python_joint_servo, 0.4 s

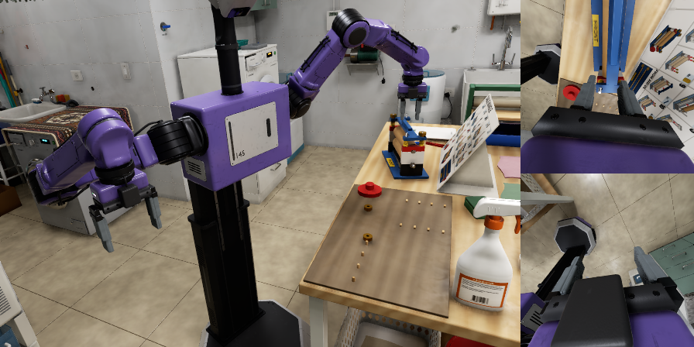R joints 114 118 96 132 -5 -163 90, 258 -460 270, 0 0 -100, 0 -100 0, 94. L joints 145 12 -67 96 52 -73 -119, 305 634 239, 0 1 -100, 86 51 0, 41. Torso joints 803. Base. Camera 908 -674 661, -68 60 -42, 69 72 -9
right.servo_j([1.992, 2.055, 1.680, 2.311, -0.092, -2.853, 1.579])
right.gripper.move(0.094)
left.servo_j([2.534, 0.204, -1.170, 1.682, 0.901, -1.277, -2.084])
left.gripper.move(0.041)
torso.move(0.803)
base.move(0.000, 0.000, 0.000)

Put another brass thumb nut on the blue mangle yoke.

right.servo_j([1.993, 2.056, 1.679, 2.311, -0.092, -2.852, 1.578])
left.servo_j([2.489, -0.053, -0.980, 1.886, 0.998, -1.186, -1.899])
